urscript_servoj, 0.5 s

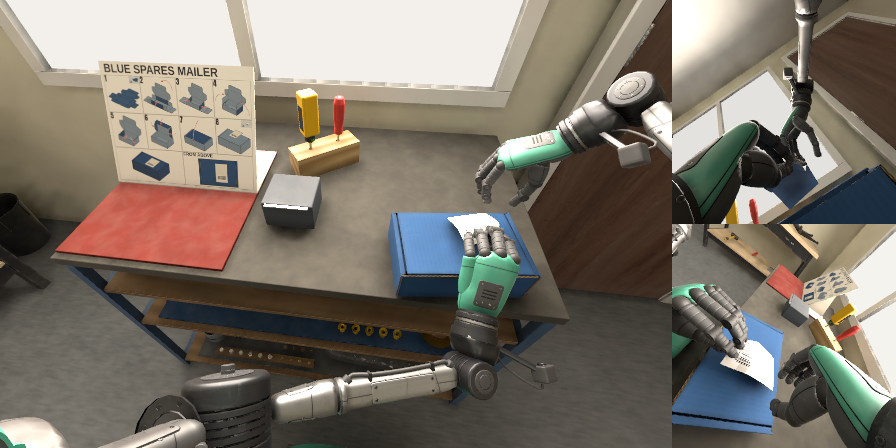R joints 67 38 -46 63 92 -85 -68, 588 -235 910, 0 0 -100, 15 99 0, 31, tips 15 24 124, 21 70 126, 4 70 125, -12 70 122, -27 73 109. L joints 33 -10 -77 62 80 70 -68, 492 -206 896, 97 -16 -18, -17 7 -98, 0, tips 15 -44 124, 22 -53 125, 4 -54 125, -13 -48 122, -27 -51 109. Torso joints 252. Base. Head 8 41. Camera 133 11 1303, 66 10 -74, 14 -99 -2
servoj([1.1667, 0.6713, -0.7993, 1.0938, 1.6140, -1.4889, -1.1819]) # right
rq_move(173) # right
set_thumb([0.015, 0.024, 0.124]) # right
set_index([0.021, 0.070, 0.126]) # right
set_middle([0.004, 0.070, 0.125]) # right
set_ring([-0.012, 0.070, 0.122]) # right
set_little([-0.027, 0.073, 0.109]) # right
servoj([0.5776, -0.1695, -1.3494, 1.0860, 1.3964, 1.2179, -1.1839]) # left
rq_move(255) # left
set_thumb([0.015, -0.044, 0.124]) # left
set_index([0.022, -0.053, 0.125]) # left
set_middle([0.004, -0.054, 0.125]) # left
set_ring([-0.013, -0.048, 0.122]) # left
set_little([-0.027, -0.051, 0.109]) # left
set_torso([0.252])
set_base([0.000, 0.000, 0.0000])
set_head([0.1394, 0.7202])

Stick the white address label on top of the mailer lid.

servoj([1.0333, 0.6845, -0.8224, 1.2730, 1.5796, -1.3629, -1.0860]) # right
set_thumb([0.015, 0.024, 0.125]) # right
set_index([0.021, 0.070, 0.125]) # right
set_middle([0.004, 0.069, 0.125]) # right
set_ring([-0.013, 0.070, 0.122]) # right
servoj([0.5962, -0.1655, -1.3984, 1.0980, 1.5620, 1.2208, -1.2626]) # left
set_thumb([0.017, -0.050, 0.122]) # left
set_index([0.021, -0.047, 0.122]) # left
set_middle([0.004, -0.052, 0.124]) # left
set_ring([-0.013, -0.048, 0.121]) # left
set_little([-0.027, -0.052, 0.109]) # left
set_head([0.1385, 0.7179])
